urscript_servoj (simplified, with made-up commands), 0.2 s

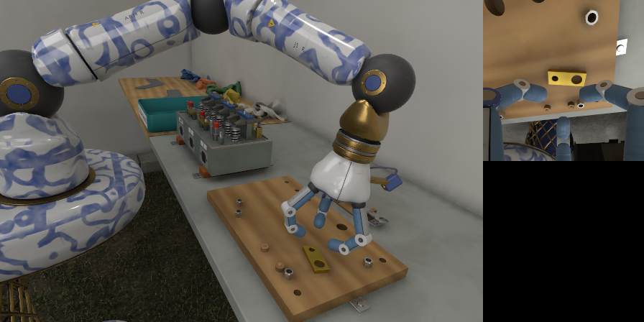R joints -3 64 -65 86 51 78 65, 453 -280 48, -18 9 -98, -69 -72 6, 44, tips 0 -30 132, 26 15 133, -26 15 133. Torso joints 515. Base. Camera 163 -577 354, 41 82 -41, 90 -43 4
servoj([-0.0495, 1.1123, -1.1365, 1.4935, 0.8972, 1.3665, 1.1321])
rq_move(176)
set_thumb([0.000, -0.030, 0.132])
set_index([0.026, 0.015, 0.133])
set_middle([-0.026, 0.015, 0.133])
set_torso([0.515])
set_base([0.000, 0.000, 0.0000])

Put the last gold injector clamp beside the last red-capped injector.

servoj([-0.0791, 1.1220, -1.1855, 1.5576, 0.9862, 1.3474, 1.3952])
rq_move(175)
set_base([0.000, 0.000, 0.0002])
